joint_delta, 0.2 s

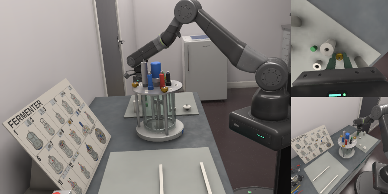R joints 53 59 60 0 61 -60, 388 -547 27, 0 0 -100, 12 -99 0, 22. Torso joints 447. Base. Camera 985 719 512, -41 -85 -32, -89 46 -8

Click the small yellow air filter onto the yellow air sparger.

R499488499500513501478 B500500500
